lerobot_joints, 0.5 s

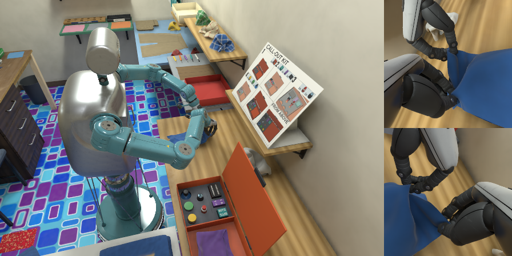R joints 74 16 -80 84 44 -63 42, 557 6 71, -3 -2 -100, 87 49 -3, 0, tips 17 45 122, 23 56 124, 4 55 124. L joints 72 38 -80 96 60 -50 16, 535 100 62, 0 1 -100, -70 71 0, 0, tips 15 -46 121, 21 -57 125, 5 -49 122. Torso joints 296. Base. Camera 234 -949 1012, 17 73 -66, 97 -23 0
{"right_j1.pos": 73.5, "right_j2.pos": 16.4, "right_j3.pos": -79.8, "right_j4.pos": 84.4, "right_j5.pos": 44.2, "right_j6.pos": -63.0, "right_j7.pos": 41.6, "right_grip.pos": 0, "right_thumb_x.pos": 16.7, "right_thumb_y.pos": 45.5, "right_thumb_z.pos": 121.7, "right_index_x.pos": 23.3, "right_index_y.pos": 56.2, "right_index_z.pos": 124.4, "right_middle_x.pos": 4.2, "right_middle_y.pos": 55.1, "right_middle_z.pos": 123.8, "left_j1.pos": 71.6, "left_j2.pos": 37.6, "left_j3.pos": -79.8, "left_j4.pos": 96.0, "left_j5.pos": 59.5, "left_j6.pos": -50.3, "left_j7.pos": 15.5, "left_grip.pos": 0, "left_thumb_x.pos": 14.6, "left_thumb_y.pos": -46.1, "left_thumb_z.pos": 121.3, "left_index_x.pos": 20.6, "left_index_y.pos": -57.4, "left_index_z.pos": 125.1, "left_middle_x.pos": 4.6, "left_middle_y.pos": -48.9, "left_middle_z.pos": 121.6, "t1.pos": 296.5, "forward.pos": 0.0, "left.pos": 0.0, "turn_left.pos": 0.0}

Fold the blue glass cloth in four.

{"right_j1.pos": 73.6, "right_j2.pos": 16.4, "right_j3.pos": -79.7, "right_j4.pos": 84.5, "right_j5.pos": 44.3, "right_j6.pos": -63.1, "right_j7.pos": 41.5, "right_grip.pos": 0, "right_thumb_x.pos": 18.2, "right_thumb_y.pos": 64.5, "right_thumb_z.pos": 112.4, "right_index_x.pos": 20.3, "right_index_y.pos": 40.5, "right_index_z.pos": 117.3, "right_middle_x.pos": 4.4, "right_middle_y.pos": 49.8, "right_middle_z.pos": 121.4, "left_j1.pos": 71.8, "left_j2.pos": 37.4, "left_j3.pos": -79.9, "left_j4.pos": 96.1, "left_j5.pos": 58.9, "left_j6.pos": -50.7, "left_j7.pos": 15.9, "left_grip.pos": 0, "left_thumb_x.pos": 18.4, "left_thumb_y.pos": -66.3, "left_thumb_z.pos": 111.5, "left_index_x.pos": 19.7, "left_index_y.pos": -38.7, "left_index_z.pos": 117.1, "left_middle_x.pos": 4.8, "left_middle_y.pos": -47.0, "left_middle_z.pos": 120.7, "t1.pos": 296.5, "forward.pos": 0.0, "left.pos": -0.1, "turn_left.pos": 0.0}
